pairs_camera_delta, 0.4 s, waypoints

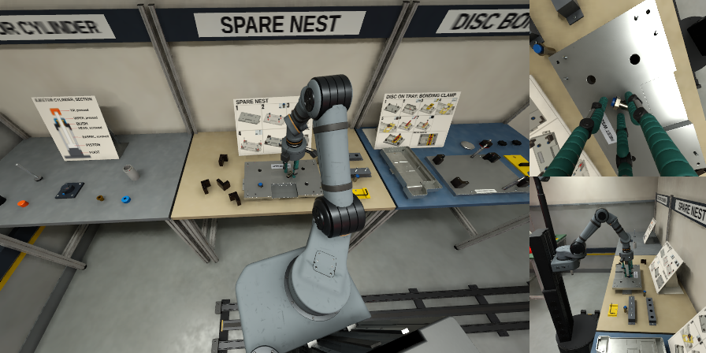R 130 -27 924, 7 56 83, 36 76 -54, 40. Base. Head -17 52. Camera 786, 0 -62 -78

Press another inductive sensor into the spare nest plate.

position x=+0 y=+3 z=+3 rotation rx=+0.1 ry=+0.0 rz=+0.1 | base forward=+0 left=+0 turn_left=+0.0
